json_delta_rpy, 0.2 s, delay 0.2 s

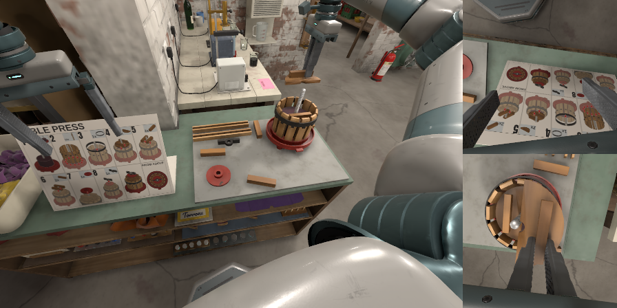R 600 -590 304, -1 1 -100, 95 -31 -1, 15. L 520 143 334, 0 0 -100, 0 100 0, 128. Base. Camera 125 -35 610, 58 -28 -76, -44 -90 0

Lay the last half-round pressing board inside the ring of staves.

{"right": {"position": {"x": 0.0, "y": 0.3, "z": -21.0}, "rotation": {"roll": -0.2, "pitch": -0.1, "yaw": 0.0}, "grip": 0.00}}
